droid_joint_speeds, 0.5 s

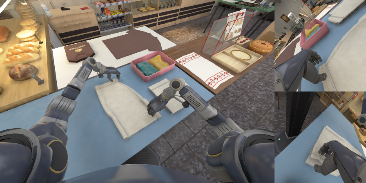R joints 54 49 -84 100 83 -95 -77, 348 -127 40, 4 -5 -100, -52 85 -6, 42, tips 15 18 124, 21 76 125, 4 76 125, -12 76 122, -27 78 109. L joints 30 60 -55 46 80 -68 -60, 645 189 40, 3 -6 -100, -51 86 -7, 42, tips 15 -18 124, 21 -76 125, 4 -75 125, -12 -76 122, -28 -78 109. Torso joints 602. Base. Head 0 54. Camera 107 0 613, 58 0 -81, 0 -100 0

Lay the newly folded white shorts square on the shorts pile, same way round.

[-0.03, 0.03, -0.03, 0.07, -0.10, 0.01, 0.09, 0.56, 0.000, 0.000, 0.000, 0.000, 0.000, 0.000, 0.000, 0.000, 0.000, 0.000, 0.000, 0.000, 0.000, 0.000, 0.000, 0.03, -0.05, 0.06, 0.01, 0.08, 0.02, -0.10, 0.56, 0.000, 0.000, 0.000, 0.000, 0.000, 0.000, 0.000, 0.000, 0.000, 0.000, 0.000, 0.000, 0.000, 0.000, 0.000, 0.000, 0.000, 0.000, 0.000, 0.00, 0.00]
